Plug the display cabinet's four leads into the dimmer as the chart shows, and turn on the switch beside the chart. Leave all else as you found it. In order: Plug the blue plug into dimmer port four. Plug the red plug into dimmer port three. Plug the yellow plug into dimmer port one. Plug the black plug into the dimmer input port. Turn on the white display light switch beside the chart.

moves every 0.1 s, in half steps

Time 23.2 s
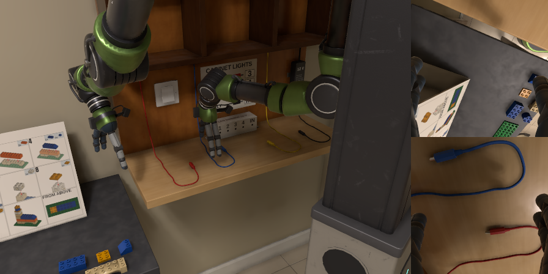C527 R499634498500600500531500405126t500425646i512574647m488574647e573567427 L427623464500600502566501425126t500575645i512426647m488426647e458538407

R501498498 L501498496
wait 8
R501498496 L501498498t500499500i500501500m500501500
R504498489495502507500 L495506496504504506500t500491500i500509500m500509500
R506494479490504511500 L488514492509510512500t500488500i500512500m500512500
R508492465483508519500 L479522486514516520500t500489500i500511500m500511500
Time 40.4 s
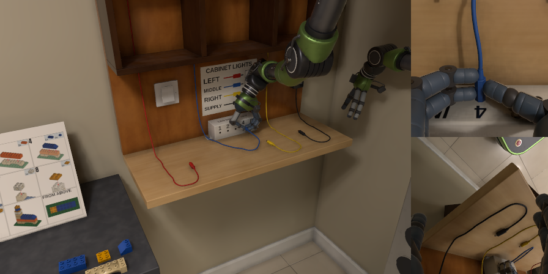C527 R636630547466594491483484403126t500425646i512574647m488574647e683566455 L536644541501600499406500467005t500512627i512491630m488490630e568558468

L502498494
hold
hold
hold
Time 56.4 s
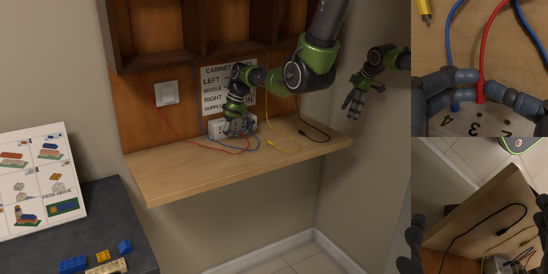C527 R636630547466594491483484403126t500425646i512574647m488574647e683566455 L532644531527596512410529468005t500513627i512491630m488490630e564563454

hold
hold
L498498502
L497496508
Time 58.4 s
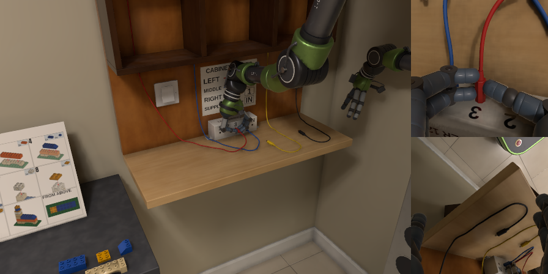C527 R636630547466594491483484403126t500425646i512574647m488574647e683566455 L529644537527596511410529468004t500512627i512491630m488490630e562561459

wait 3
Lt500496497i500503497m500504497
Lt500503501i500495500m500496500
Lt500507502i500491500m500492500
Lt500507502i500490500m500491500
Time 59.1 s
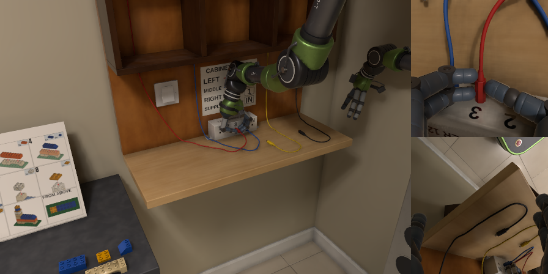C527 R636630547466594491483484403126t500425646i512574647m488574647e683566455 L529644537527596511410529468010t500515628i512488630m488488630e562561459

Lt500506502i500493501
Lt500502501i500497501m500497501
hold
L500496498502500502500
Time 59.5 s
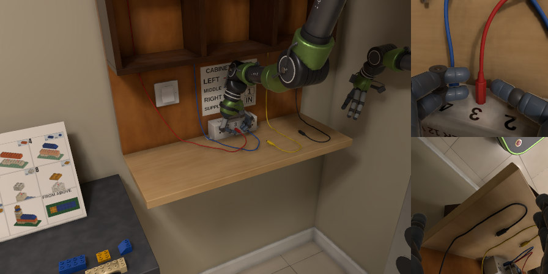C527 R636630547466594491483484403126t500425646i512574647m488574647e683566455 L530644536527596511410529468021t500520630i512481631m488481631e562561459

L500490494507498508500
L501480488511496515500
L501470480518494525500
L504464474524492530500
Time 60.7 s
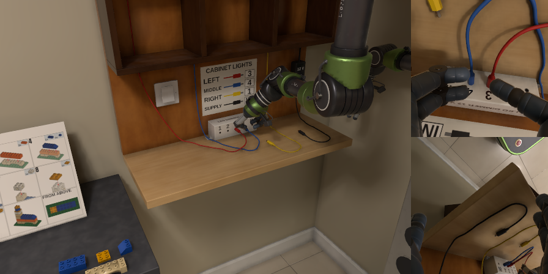C527 R636630547466594491483484403126t500425646i512574647m488574647e683566455 L538635528484585550409507459021t500520630i512481631m488481631e576567425

L552494472534486524500
L560496468525486516500
L576502461506488504500
L587506456489488491500
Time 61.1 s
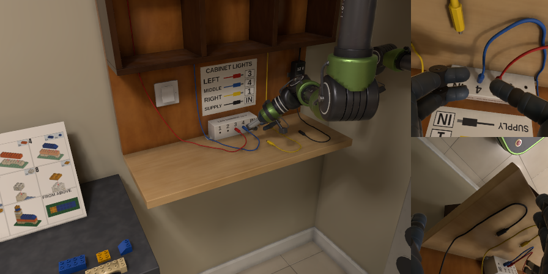C527 R636630547466594491483484403126t500425646i512574647m488574647e683566455 L548634523474577558412505453021t500520630i512481631m488481631e575567417

L583508458479490485500
L570510465477492484500
L547508477
L525504486
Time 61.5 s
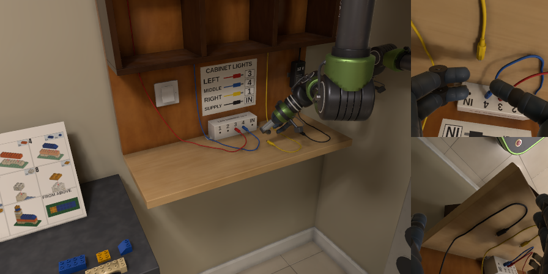C527 R636630547466594491483484403126t500425646i512574647m488574647e683566455 L558636518477584549414506449021t500520630i512481631m488481631e574567417

hold
hold
hold
hold
L500504500492502497500t500502500i500499500m500499500
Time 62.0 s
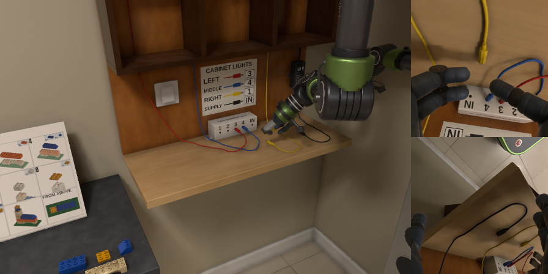C527 R636630547466594491483484403126t500425646i512574647m488574647e683566455 L558636518478585548414506449021t500520630i512481631m488481631e574567417

L500510502484504493500
L498518502473504488500
L498526502465506484500
L498530502459506483500
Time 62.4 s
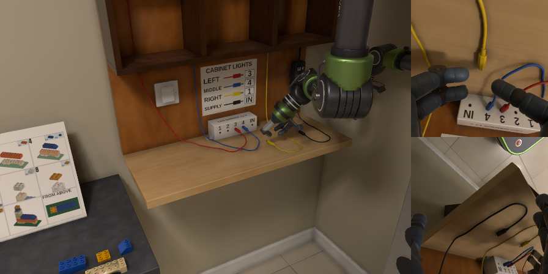C527 R636630547466594491483484403126t500425646i512574647m488574647e683566455 L558639518483591539414505450024t500521630i512481631m488481631e575567422

L498532506455508481500
L498530506453506481500
L498528504455506481500
L500524502461506485500
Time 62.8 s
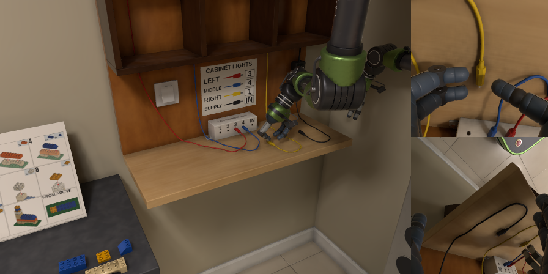C527 R636630547466594491483484403126t500425646i512574647m488574647e683566455 L558644519493598516412502452024t500522630i512481631m488481631e575567435

L500520500469504488500
L500522500479504491500
L500524500488502495500
L500528500492500497500
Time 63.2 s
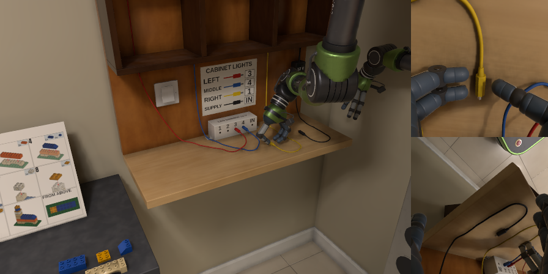C527 R636630547466594491483484403126t500425646i512574647m488574647e683566455 L558648519499600503411500454024t500522630i512481631m488481631e575566443

L500528498
L500520498496500498500
hold
Lt500500501i500499500
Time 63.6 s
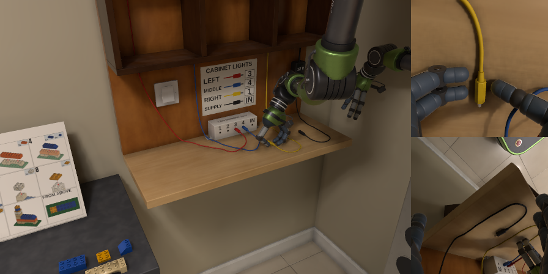C527 R636630547466594491483484403126t500425646i512574647m488574647e683566455 L558650519499600500411499454023t500521628i512481631m488481631e575565446

L500510498m500499500
Lt500500502i500499500
Lm500499500
Lt500498502i500504500m500504500
Lt500497501i500505500m500505500
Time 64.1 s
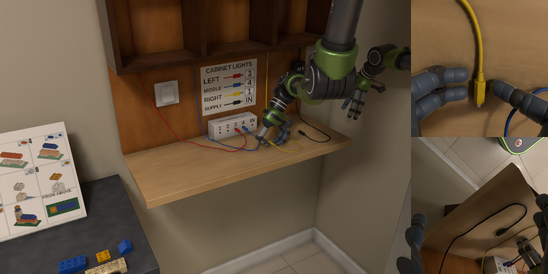C527 R636630547466594491483484403126t500425646i512574647m488574647e683566455 L558650519499600499411499454022t500520628i512481630m488481630e575565446

Lt500497501
Lt500497501i500505500m500505500
Lt500497501i500505500m500505500
hold
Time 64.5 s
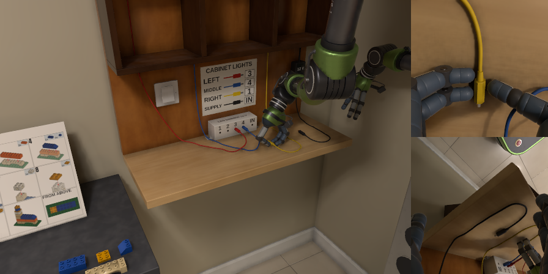C527 R636630547466594491483484403126t500425646i512574647m488574647e683566455 L558650519499600500411499454014t500517628i512486630m488486630e575565446

Lt500502502i500504501m500504501
Li500504501m500504501
Li500504501m500504501
Li500505500m500505500
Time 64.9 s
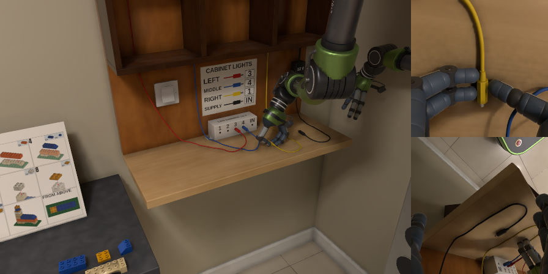C527 R636630547466593491483484403126t500425646i512574647m488574647e683566455 L558650519500600500411500454009t500518628i512491630m488491630e575565446

Li500505500m500500501
Lt500499500i500501499m500501499
Lt500494498i500503498m500504498
Lt500490495i500505496m500507496
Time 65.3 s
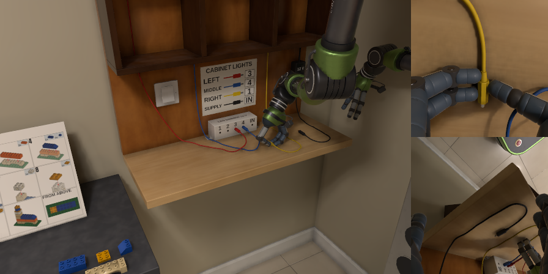C527 R636630547466594491483484403126t500425646i512574647m488574647e683566455 L558650519500600500411500454008t500517627i512493630m488492630e575565446

L500506496t500490495i500507496m500508496
L500496496t500491495m500508496
L500482496t500491496i500507496
L500472496504500502500
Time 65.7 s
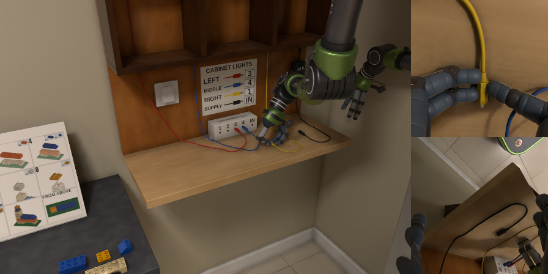C527 R636630547466594491483484403126t500425646i512574647m488574647e683566455 L558650519500600500411500454005t500515626i512494629m488493630e575566446

L498460494508500503500
L493452492519500509500
L483442491527500512500
L456442495533502516500
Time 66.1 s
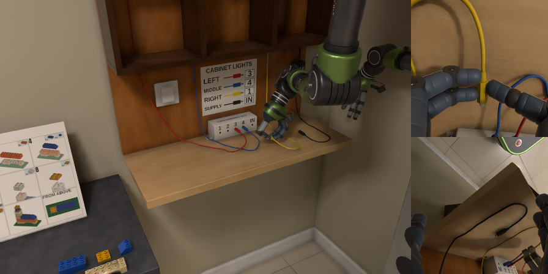C527 R636630547466594491483484403126t500425646i512574647m488574647e683566455 L557644519497600507411500454005t500515627i512493629m488492630e575567439

L424448503535506518500
L395464511535510518500
L377478514529512516500
L367490517515514511500
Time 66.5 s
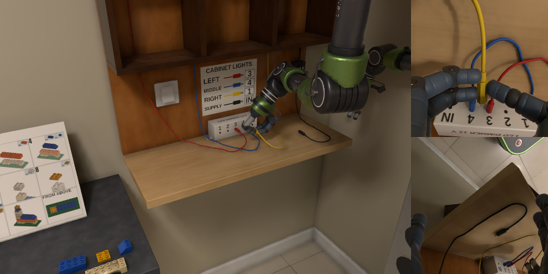C527 R636630547466594491483484403126t500425646i512574647m488574647e683566455 L544637520489596524409501458005t500515627i512493629m488492630e575567430

L365498515496514502500
L369506515482512497500
L377514512473512492500
L405524512467508490500
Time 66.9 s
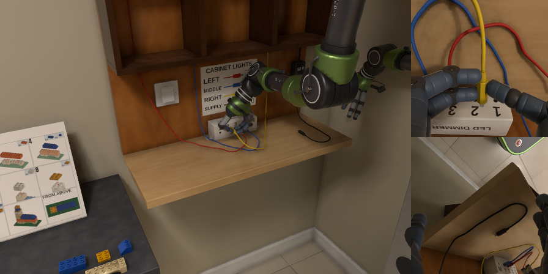C527 R636630547466594491483484403126t500425646i512574647m488574647e683566455 L522638523492598519406499465005t500515627i512493629m488492630e572567437

L435532512465506486500
L465534510467502486500
L483530509471500488500
L494520504
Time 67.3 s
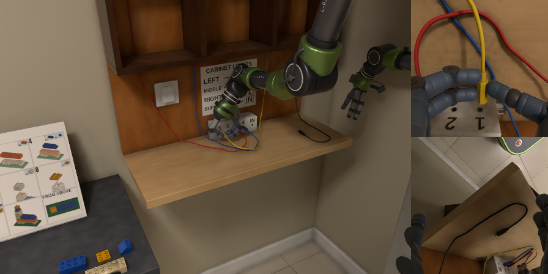C527 R636630547466594491483484403126t500425646i512574647m488574647e683566455 L516644524499600502406500466005t500515627i512493629m488492630e565564451

L498510502490500497500
hold
hold
hold
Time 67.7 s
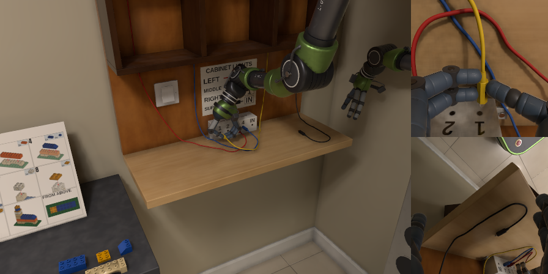C527 R636630547466594491483484403126t500425646i512574647m488574647e683566455 L516644525500600499406500466005t500515627i512493629m488492630e564562455

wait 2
L500498504
L501498510
L499498516
L495496520
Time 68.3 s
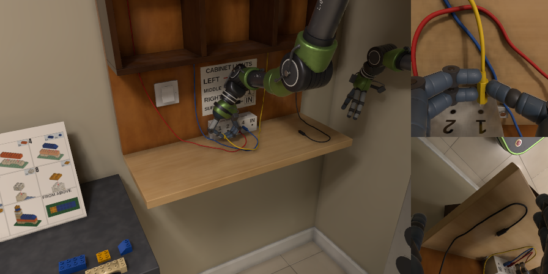C527 R636630547466594491483484403126t500425646i512574647m488574647e683566455 L516644525500600499406500466005t500515627i512493629m488492630e563562456

L490496525
L488494527
L488494527
L488494527
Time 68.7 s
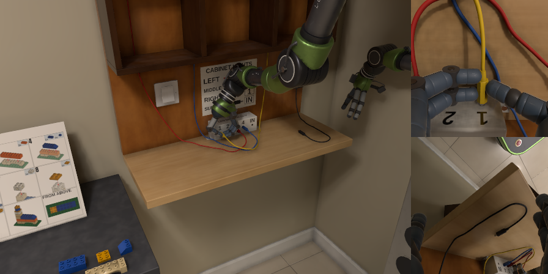C527 R636630547466594491483484403126t500425646i512574647m488574647e683566455 L514644529501600498406500466005t500515627i512493629m488492630e562560460

L490494525
hold
L495498510
L498498504
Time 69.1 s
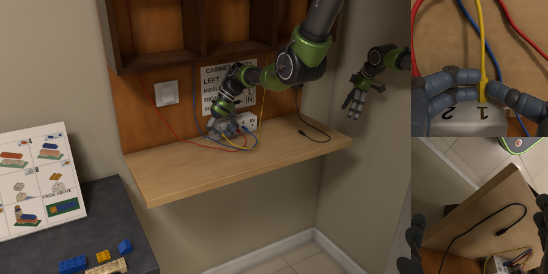C527 R636630547466594491483484403126t500425646i512574647m488574647e683566455 L514644530501600498406500466005t500515627i512493630m488492630e561559462

L500498498502500500500
L502498496
L502498496
L502498496
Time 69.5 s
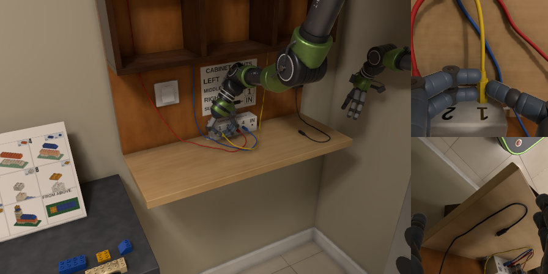C527 R636630547466594491483484403126t500425646i512574647m488574647e683566455 L514644530501600499406500466005t500515627i512493630m488492630e561560461

hold
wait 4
L502498496
hold
hold
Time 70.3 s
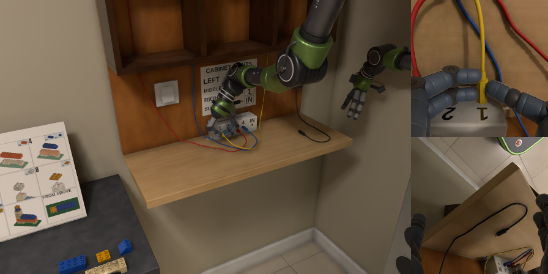C527 R636630547466594491483484403126t500425646i512574647m488574647e683566455 L514644530501600499406500466005t500515627i512493630m488492630e562560460

hold
Lt500492496i500507496m500507496
Lt500497499i500500498m500500498
Lt500502502i500492500m500492500
Lt500504503i500489501m500490501
Lt500505502i500489501m500490501
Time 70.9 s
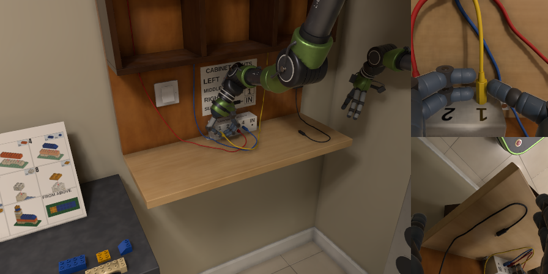C527 R636630547466594491483484403126t500425646i512574647m488574647e683566455 L514644529501600499406500466014t500517629i512486630m488485630e562560460

Lt500505502i500494501m500494501
Lt500502500m500498500
hold
L502494496504498502500t500499500
L503484492512498505500t500499500
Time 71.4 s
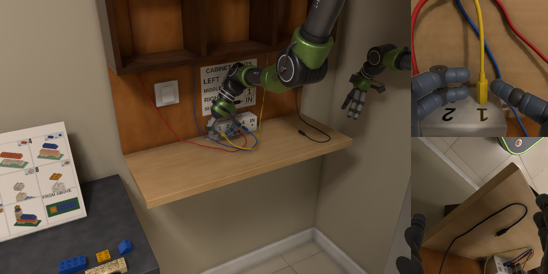C527 R636630547466594491483484403126t500425646i512574647m488574647e683566455 L514644529501600499406500466021t500520630i512482631m488482631e562560460

L509472485523496511500
L515460481533494516500
L535458482541494517500
L559464488545496519500
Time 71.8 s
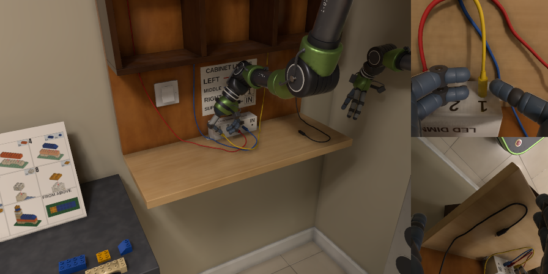C527 R636630547466594491483484403126t500425646i512574647m488574647e683566455 L515640528495599510407499464020t500519630i512482631m488482631e567565448

L586474496546498521500
L609480507546500521500
L621486510548500521500
L627488514548502521500
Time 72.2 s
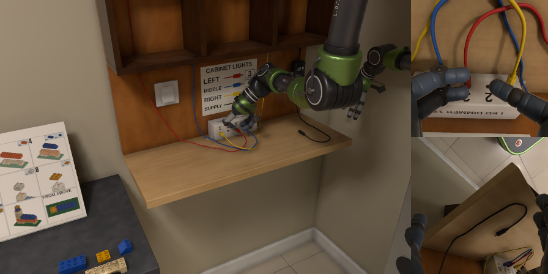C527 R636630547466594491483484403126t500425646i512574647m488574647e683566455 L530636529483592536407498462020t500519630i512482631m488482631e574567433

L627490512548502521500
L627492512548502521500
L631494513539502517500
L637498517521504511500
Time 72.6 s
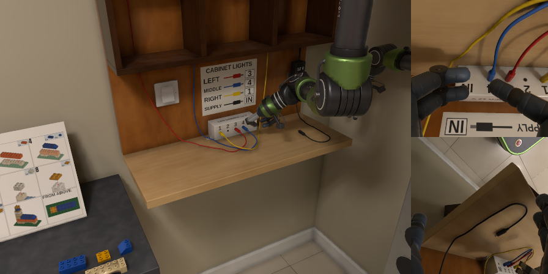C527 R636630547466594491483484403126t500425646i512574647m488574647e683566455 L549634531473578556408496462020t500519630i512482631m488482631e575567424

L644500520504504502500
L648502524490504497500
L650506522482506493500
L648506524478506493500
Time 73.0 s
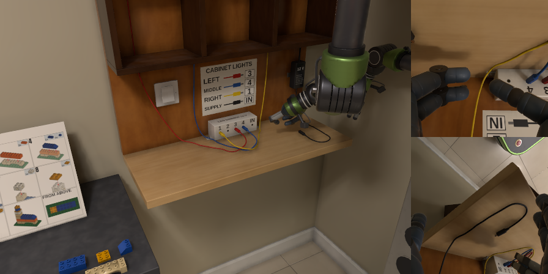C527 R636630547466594491483484403126t500425646i512574647m488574647e683566455 L568634534473577558407495463020t500519630i512482631m488482631e576567431

L636508519478506493500
L615506516482504493500
L583504510486502495500
L548502505
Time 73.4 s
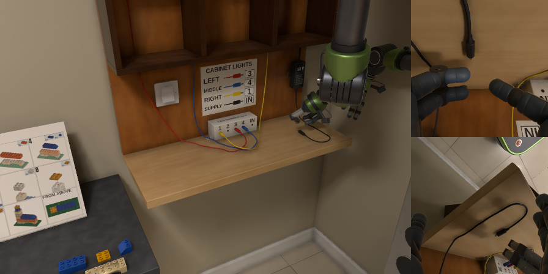C527 R636630547466594491483484403126t500425646i512574647m488574647e683566455 L588636537476583550406494466020t500519630i512482631m488482631e582566441

L522500501
L508500499
hold
hold
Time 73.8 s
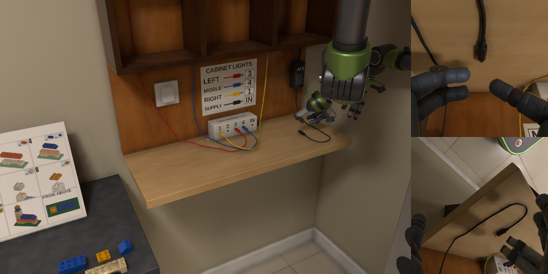C527 R636630547466594491483484403126t500425646i512574647m488574647e683566455 L592636538477585548406494466020t500519630i512482631m488482631e584566443

hold
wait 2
L498498500
hold
hold
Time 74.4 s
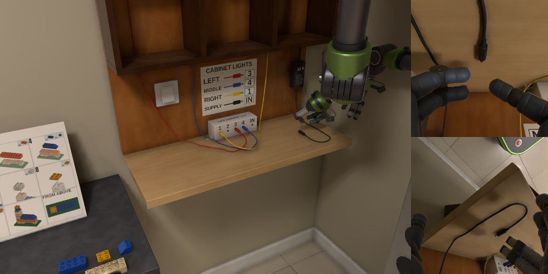C527 R636630547466594491483484403126t500425646i512574647m488574647e683566455 L592636538477585548406494467020t500519630i512482631m488482631e584565444

hold
hold
L500504498494502496500t500502500i500498500m500498500
L498510498484502493500
L496518498473502486500
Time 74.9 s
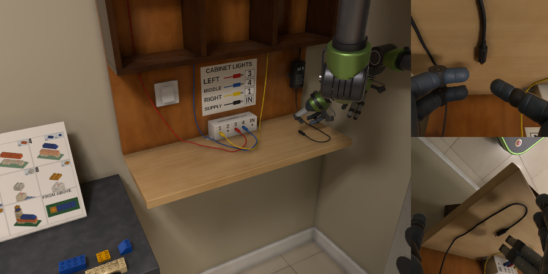C527 R636630547466594491483484403126t500425646i512574647m488574647e683566455 L592637538479587544406494468023t500521630i512480631m488480631e584565444

L496526498465500482500
L496530498459500481500
L496532498454500479500
L496530500454500479500
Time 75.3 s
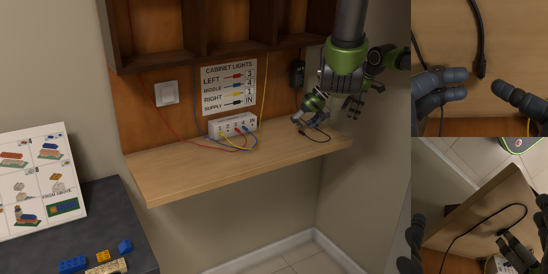C527 R636630547466594491483484403126t500425646i512574647m488574647e683566455 L592641538487595528405497468024t500521630i512480631m488480631e585564451

L496528498456500479500
L496524498463500482500
L498522498469500486500
L498522498479500491500
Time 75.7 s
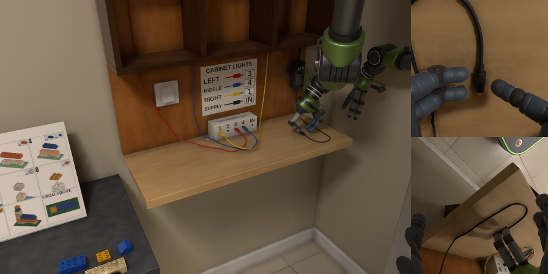C527 R636630547466594491483484403126t500425646i512574647m488574647e683566455 L592646537498600505405499469024t500521630i512480631m488480631e586560462

L498524498488500495500
L500528498492500497500
L500528498
L500520498496500498500
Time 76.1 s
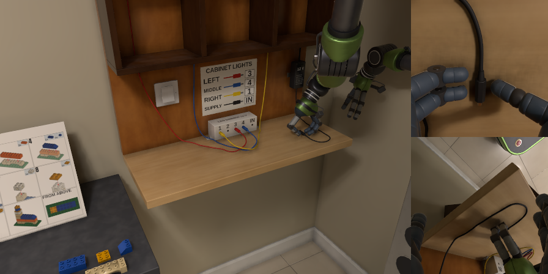C527 R636630547466594491483484403126t500425646i512574647m488574647e683566455 L592650537499600501405499469024t500521629i512480631m488480631e587558467

hold
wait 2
Lt500501502
hold
Lt500498502i500504500m500504500
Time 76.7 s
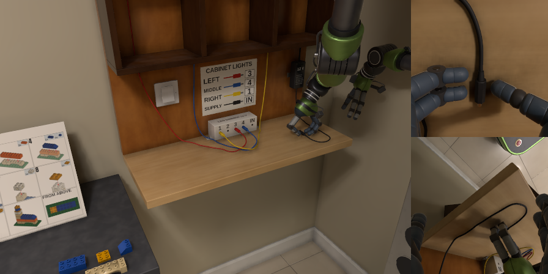C527 R636630547466594491483484403126t500425646i512574647m488574647e683566455 L592650537499600500405499469024t500521628i512480630m488480630e587557469

Lt500497501m500505500
Li500505500
Lt500497501i500504500m500504500
Lt500497502i500504501m500504501
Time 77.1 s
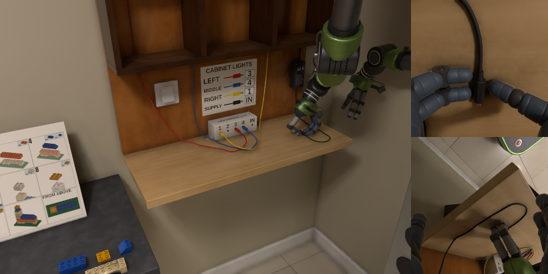C527 R636630547466594491483484403126t500425646i512574647m488574647e683566455 L591650538499600500405499469017t500518628i512485630m488485630e587557469

Li500504501m500504501
Lt500497502i500504501m500504501
Lt500497501i500505500m500505500
Li500505500m500505500
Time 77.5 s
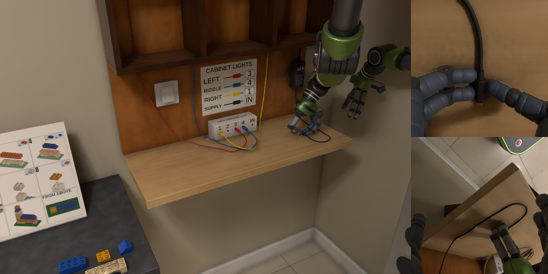C527 R636630547466594491483484403126t500425646i512574647m488574647e683566455 L592650538499600500405499469010t500515628i512488630m488488630e587557469

Lt500502501i500505500m500500501
Lt500498500i500502499m500502499
Lt500493497i500504497m500505497
L498508494t500489494i500507496m500507496
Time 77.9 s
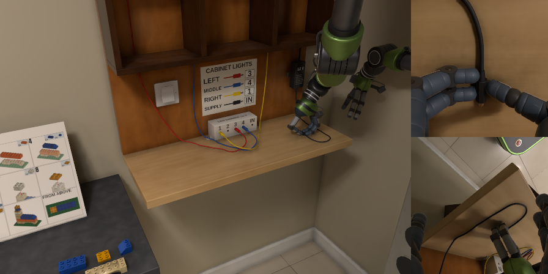C527 R636630547466594491483484403126t500425646i512574647m488574647e683566455 L592650538500600500405500469007t500515627i512491630m488490630e587557469

L500496494
L498484494i500507496m500508496
L498472494504500502500
L496462494510500503500i500508496
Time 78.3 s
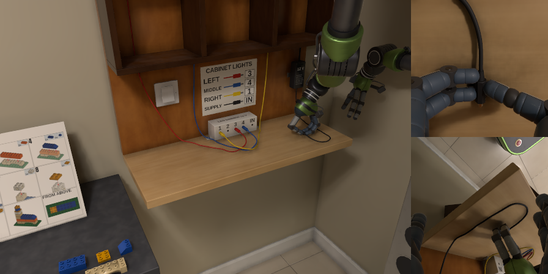C527 R636630547466593491483484403126t500425646i512574647m488574647e683566455 L592649538500600500405500469005t500513627i512491630m488490630e587558467

L491450491518500507500
L481442489527500512500
L453442491533500518500
L424450497536498524500
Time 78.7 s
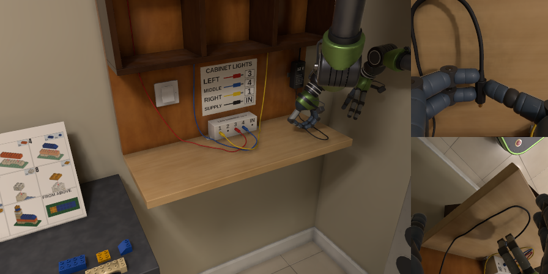C527 R636630547466593491483484403126t500425646i512574647m488574647e683566455 L590642537496600509405499469005t500513627i512491630m488490630e584562457

L392464501536496526500
L372478505530494526500
L364490505511494517500
L362498505493494509500
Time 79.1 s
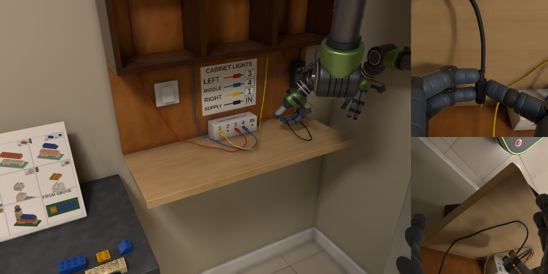C527 R636630547466593491483484403126t500425646i512574647m488574647e683566455 L572637538482595526406492466005t500513627i512491630m488490630e580565447

L368506505476494502500
L378514504468494496500
L406524504463496492500
L434532506463498488500
